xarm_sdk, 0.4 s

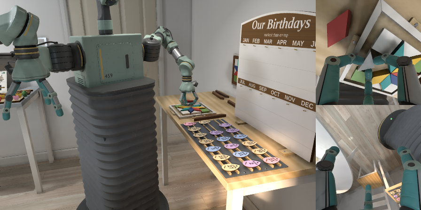R 276 -353 258, 0 0 -100, 0 100 0, 142, tips 0 -82 147, 71 41 147, -71 41 147. L 13 500 18, 4 -1 -100, 80 59 2, 24, tips 0 20 132, 18 -10 133, -17 -9 133. Base. Camera 1009 -447 468, -77 56 -31, 59 80 -4
right.set_servo_cartesian([275.6, -353.0, 258.0, 180.0, -0.1, -180.0])
right.set_gripper_position(850)
right.move_thumb(0.0, -81.8, 146.7)
right.move_index(70.7, 40.8, 146.7)
right.move_middle(-70.7, 40.8, 146.7)
left.set_servo_cartesian([12.6, 499.7, 18.3, 178.6, 1.9, 126.4])
left.set_gripper_position(145)
left.move_thumb(0.0, 20.4, 132.1)
left.move_index(17.7, -9.7, 132.5)
left.move_middle(-17.2, -9.5, 132.6)
base.move(0.0, 0.0, 0.0)

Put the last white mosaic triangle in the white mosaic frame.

right.set_servo_cartesian([275.5, -352.8, 258.0, 180.0, -0.1, -180.0])
left.set_servo_cartesian([13.0, 500.9, 16.6, 178.4, 1.4, 126.4])
left.set_gripper_position(128)
left.move_thumb(0.0, 19.8, 131.7)
left.move_index(16.6, -8.9, 132.2)
left.move_middle(-15.8, -8.5, 132.2)
base.move(0.1, 0.0, 0.0)
